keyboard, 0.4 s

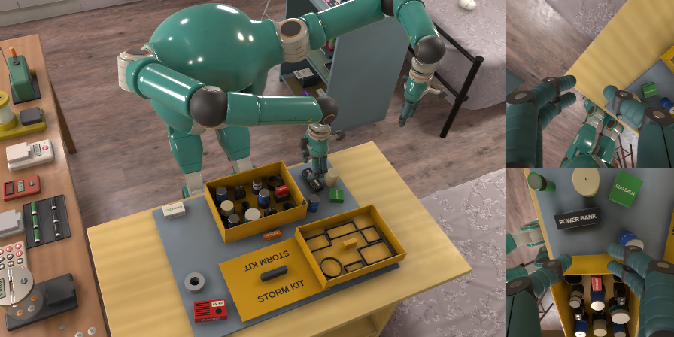R 200 1069 912, -3 100 5, 35 5 -94, 41, tips 0 -30 145, 12 29 147, -12 29 147. L 472 964 1021, 0 100 0, -47 0 -88, 32, tips 0 25 146, 12 -24 147, -12 -24 147. Base. Camera 1893, 2 76 64, 100 -3 0

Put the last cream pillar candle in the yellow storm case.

R> d68 f15 w30 i6 e6 j2
